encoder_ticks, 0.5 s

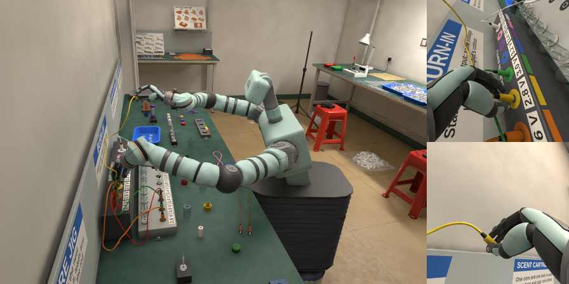R joints 117 36 -62 85 25 -90 135, 749 23 348, 89 27 -35, 44 -42 79, 7, tips 11 26 105, 19 46 105, 4 45 105. L joints 99 74 -56 63 123 -70 -31, 751 355 144, 34 14 -93, -58 81 -9, 17, tips 13 -25 104, 20 -54 105, 5 -54 105. Torso joints 70. Base. Camera 423 1214 747, -1 -89 -45, -100 -2 5
3377,2457,1337,3011,2331,1022,3589,7,11,26,105,19,46,105,4,45,105,3174,2888,1407,2770,3448,1256,1700,17,13,-25,104,20,-54,105,5,-54,105,70,0,0,2048

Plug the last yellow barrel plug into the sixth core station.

3376,2457,1337,3012,2331,1022,3589,0,13,44,99,18,37,102,4,36,100,3186,2885,1408,2762,3450,1243,1705,20,12,-23,104,20,-56,105,5,-56,106,70,0,0,2048
